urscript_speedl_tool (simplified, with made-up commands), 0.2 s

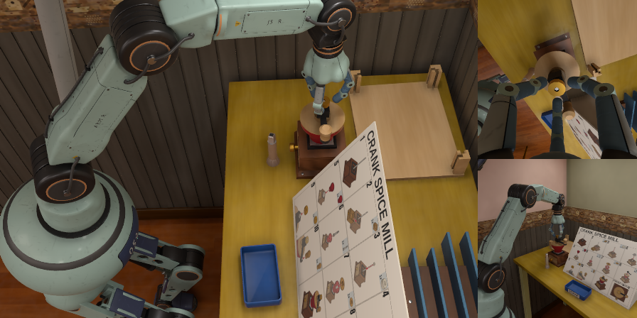R 112 914 810, -1 100 0, 63 0 -78, 39, tips 0 -27 146, 23 14 147, -24 14 147. Base. Camera 1925, -7 81 58, 100 8 0

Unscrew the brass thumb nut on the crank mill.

speedl(in_tool([0.000, 0.000, 0.000, 0.02, 0.01, 2.00]), a=5)
rq_move(186)
set_thumb([0.000, 0.000, 0.000])
set_index([0.000, 0.000, 0.000])
set_middle([0.000, 0.000, 0.000])
set_base([0.000, 0.000, 0.00])
